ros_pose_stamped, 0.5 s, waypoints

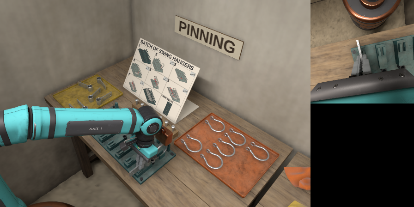R 534 -95 62, -21 -4 -98, -17 99 0, 4. Base. Camera 258 -609 900, 42 62 -66, 83 -56 0
pose: {position: {x: 0.5337, y: -0.0947, z: 0.0620}, orientation: {x: 0.086, y: -0.991, z: 0.009, w: 0.105}}
gripper: {position: 0.0045}
base: {forward: 0.0000, left: 0.0000, turn_left: 0.000}

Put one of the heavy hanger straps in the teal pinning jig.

pose: {position: {x: 0.5629, y: -0.0900, z: 0.0591}, orientation: {x: 0.086, y: -0.991, z: 0.009, w: 0.105}}
gripper: {position: 0.0000}
